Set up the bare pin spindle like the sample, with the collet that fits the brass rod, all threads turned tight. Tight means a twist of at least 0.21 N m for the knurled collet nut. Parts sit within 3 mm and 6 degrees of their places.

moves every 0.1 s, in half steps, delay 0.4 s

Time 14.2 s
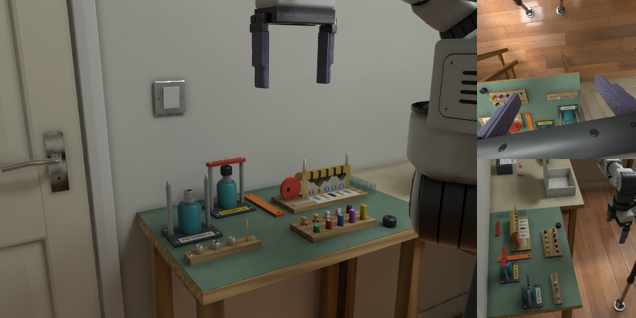C514 R525514404500600500419500441110e603494429

hold
B503501496
B510503484
B520505469
B530507455
B537509444
B542510436
B545511432
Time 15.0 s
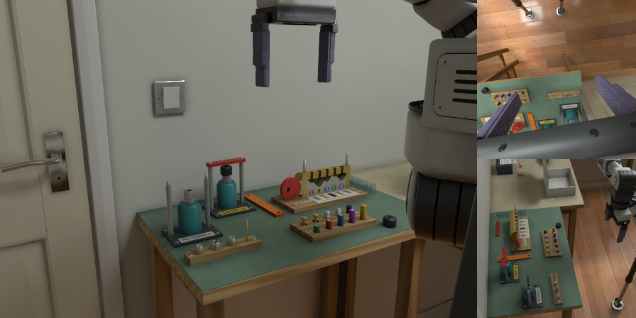C514 R525513408500600501418500443110e604494430

B545511432
B543510436
B538508443
B531507453
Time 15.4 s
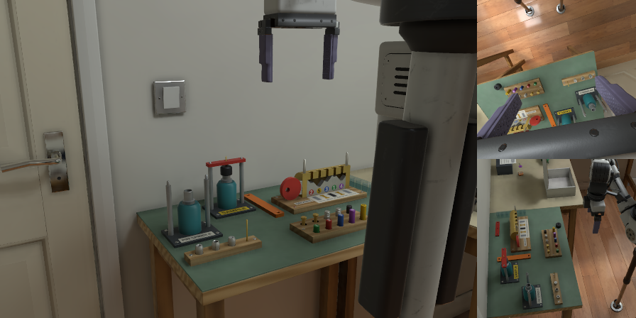C514 R531514432500600500409500459110e611494439

B522505466
B512503481
hold
hold
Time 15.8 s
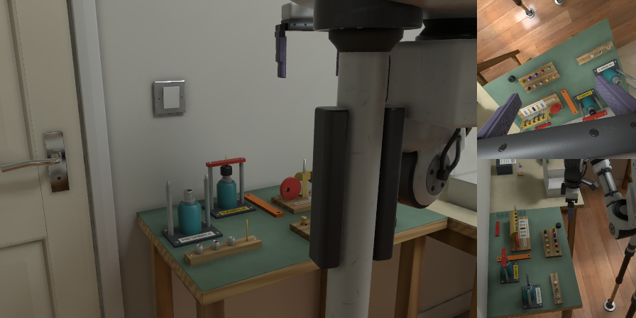C514 R541514456500600500403500476110e622494449

hold
hold
hold
hold
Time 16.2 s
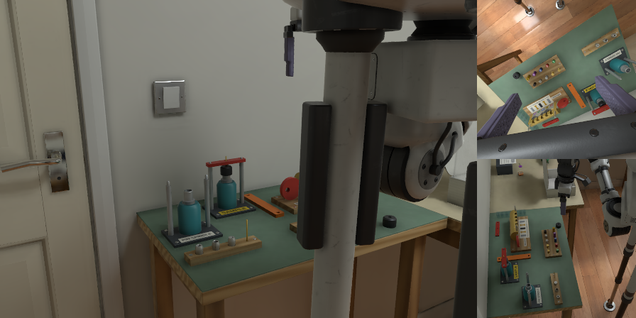C514 R544514462500600500402500481110e626494452

hold
R494510500500498500460
R484524498500496500460
R469542497500494500460
R457558495500492500500
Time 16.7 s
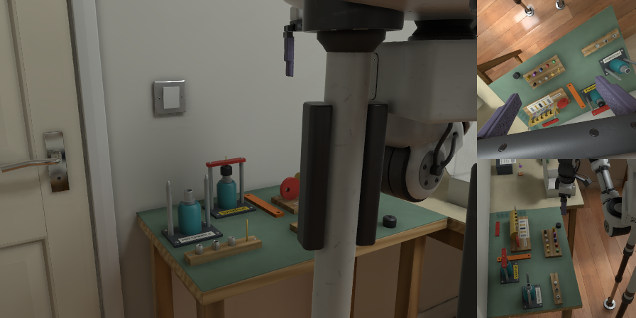C514 R544514462500600500402500481110e626494451

R445576494500490500500
R436588493499488502460e458530566
R434592494499486502460e451536574
R434592494499486502460e441546578
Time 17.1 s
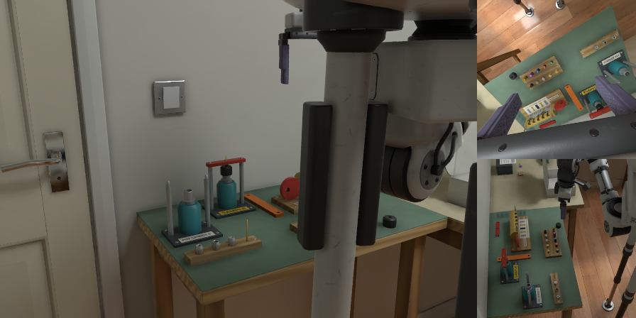C514 R541519462500600500402500478110e625494454

R434592493500486500474e435542570
R432592494500486500500e434538563
R432592494501486503500e427554564
R434590493501486503500e425554557
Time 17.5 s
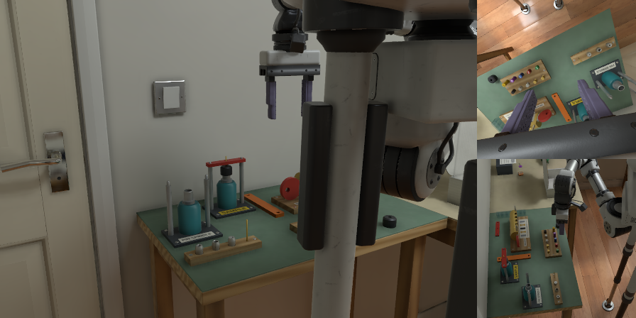C514 R528537460500600500405500470054e616499466

R438590494499488502500
R445584494500490500500
R458570497502492501500
R473556498501494503500
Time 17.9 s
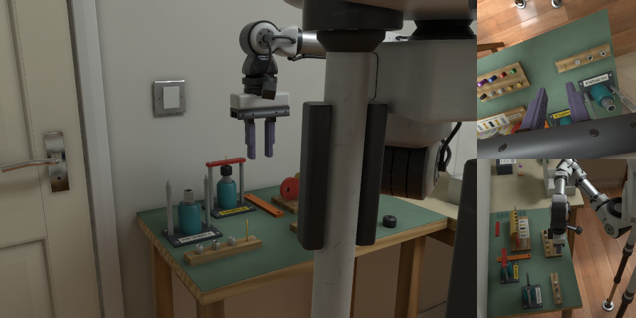C514 R513557458501600500408500460028e600509481

R485536499
R494520500
R499508502500500500500
hold
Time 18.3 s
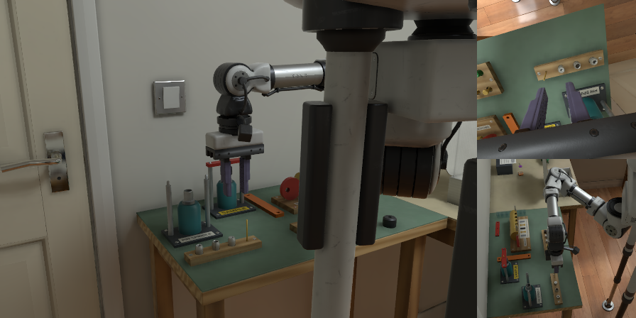C514 R501576457501600500412501452028e586516488

hold
hold
R500508500
R501520498
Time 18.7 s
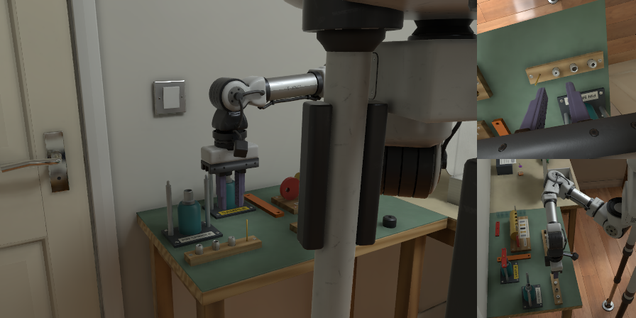C514 R499581457500600500413500451028e584519490

R501536498
R499548497
R499556497
R501556498500498500500
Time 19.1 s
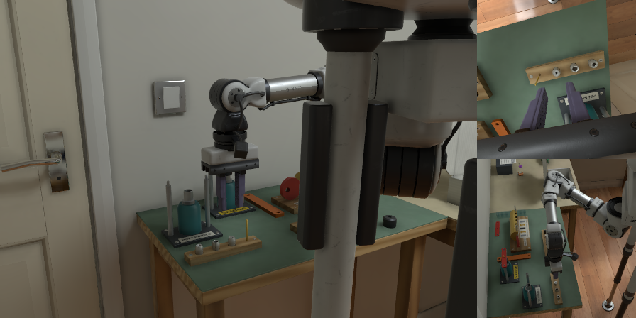C514 R499583457500600500413500451028e584519490

R501546498
R501534498
R501524498
R500514500
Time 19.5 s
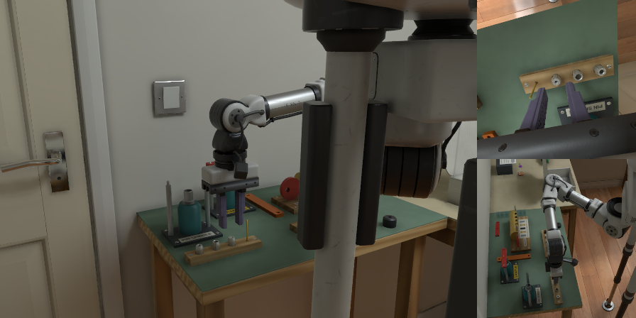C514 R499593456500600500413500451028e583524491

R499506502
hold
R500500500
R500500500500500500472
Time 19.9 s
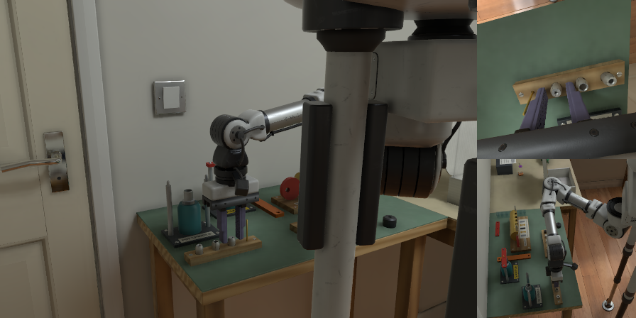C514 R500600456500600500413500450028e582527492

hold
hold
hold
hold
hold
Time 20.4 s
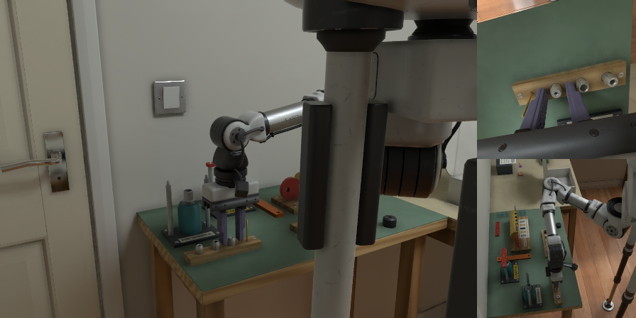C514 R500601456500600500413500450028e582528492

R500494500
R500486500
R500476500
R499466502
R490454509
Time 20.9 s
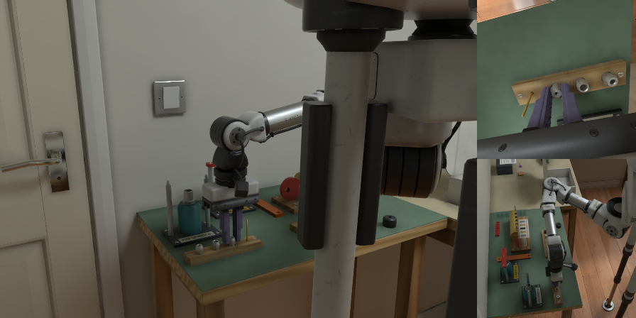C514 R500601456500600500413500450016e582528492

R480444518
R467436532
R452432544
R438430556
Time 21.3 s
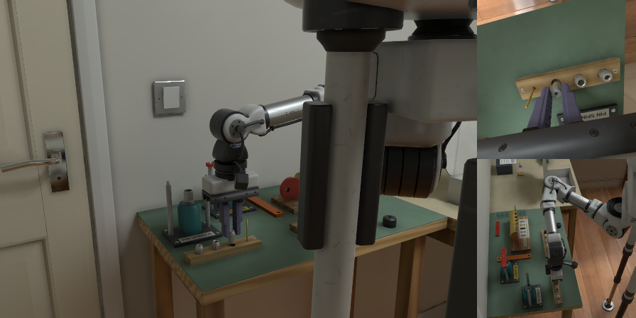C514 R499596456500600500413500450016e583525492

R434434563
R434446561
R441458555
R455480541
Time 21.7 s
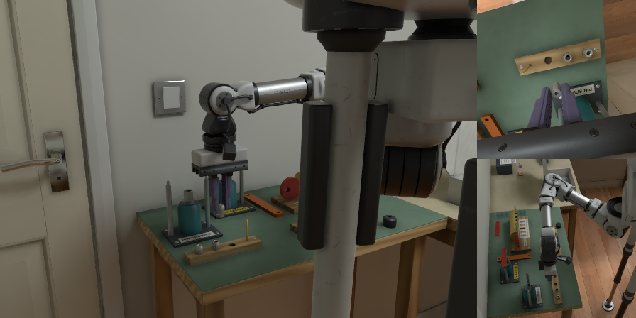C514 R492582463500600500413500450016e579520491

R471498527
R486508514
R496512505
hold
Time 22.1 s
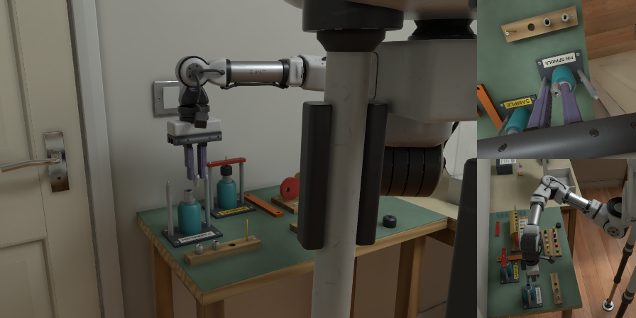C514 R478570475501600500413500450016e568516491

R500504500
hold
hold
R500504500
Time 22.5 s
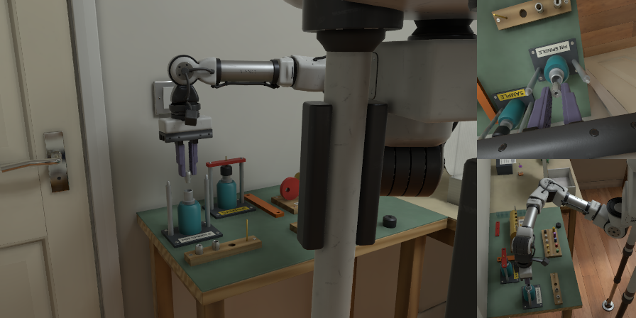C514 R474571479500600500413500450016e565517491

R500510500
R500512500503500499500
R498514499
R499514497
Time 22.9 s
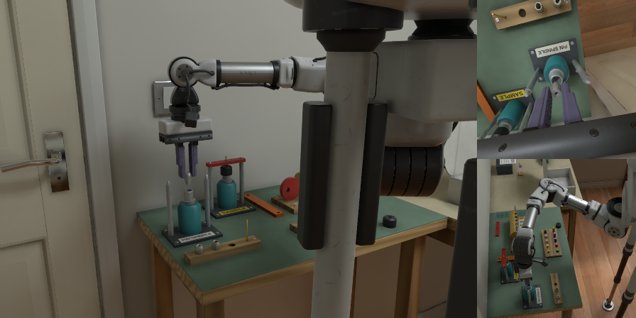C514 R474571479500600500413500450016e565517491

R501514498
R500514500
R499516502
R500516500
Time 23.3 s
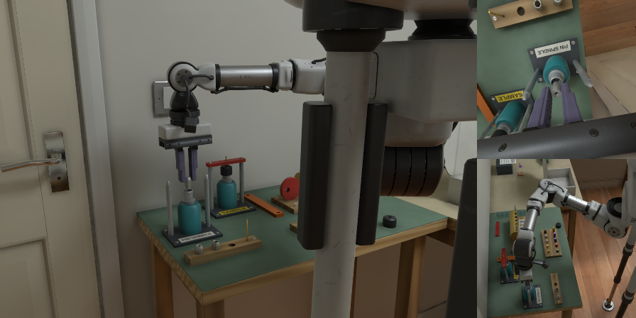C514 R474574479501600501413501450016e564518491

R500514500
R500510500
hold
hold
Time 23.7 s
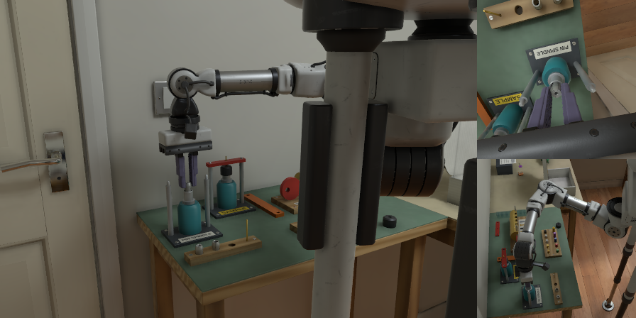C514 R474578479501600501413501450016e564520492

R500500500
hold
hold
R500500500500500500511
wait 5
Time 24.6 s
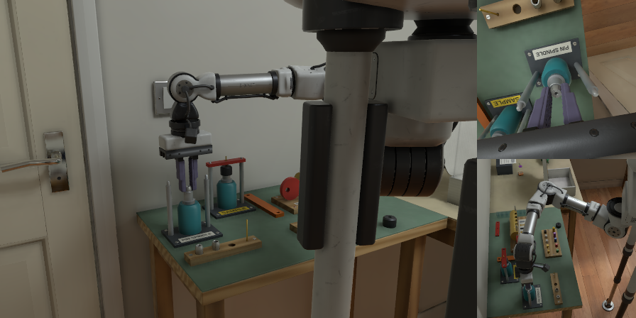C514 R474579479501600501413501450016e564521492

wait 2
R501492498
R503484497500500500492
R513472494
R526464486
R545472476
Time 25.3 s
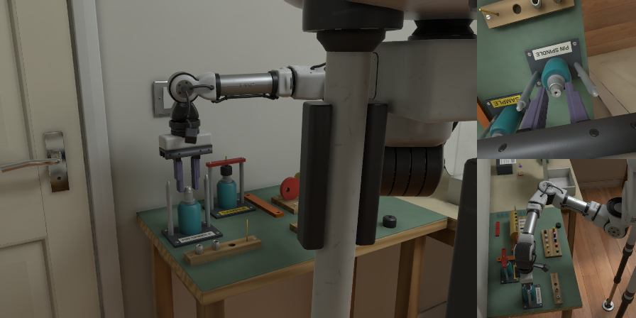C514 R474579479501600501413501450027e564521492

R561488467
R574512462
R580534457
R581548455
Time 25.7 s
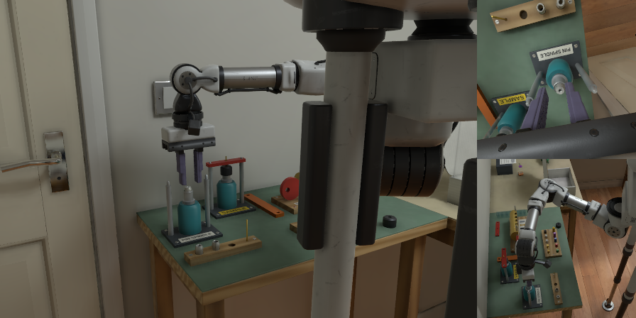C514 R477574478501600502413501450023e567518491

R576550458
R562546466498500499500
R545538476
R526526486
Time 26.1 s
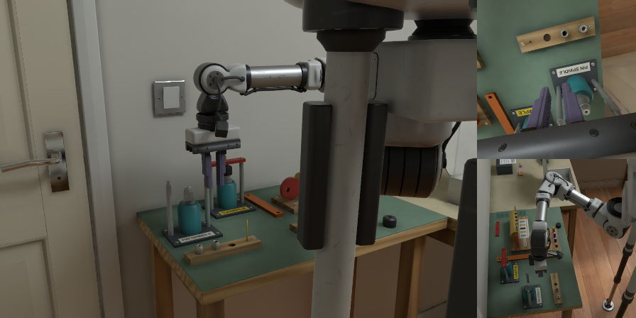C514 R492576470500600502413501450019e581518490

R513518494
hold
hold
hold
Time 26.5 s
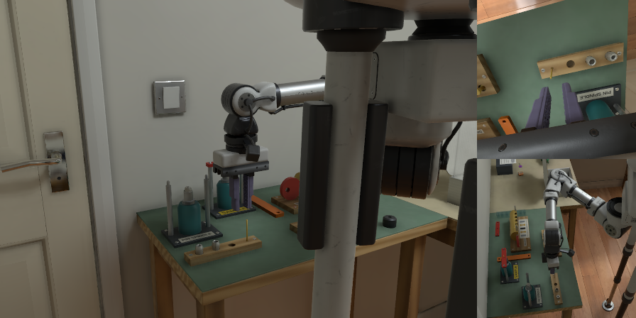C514 R506585462500600501413501450019e593522488

R498506499
R500514500
R500522500
R500528500
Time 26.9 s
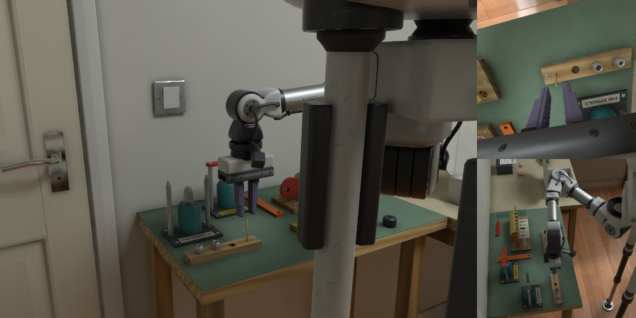C514 R508588462501600501413501450019e594523488

R500530500
R500528500
R500520500
R499512502
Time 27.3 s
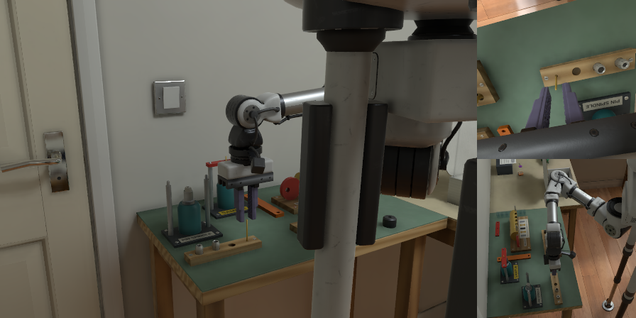C514 R508591462501600501413501450019e594524488

hold
hold
R500500500500500500482
hold
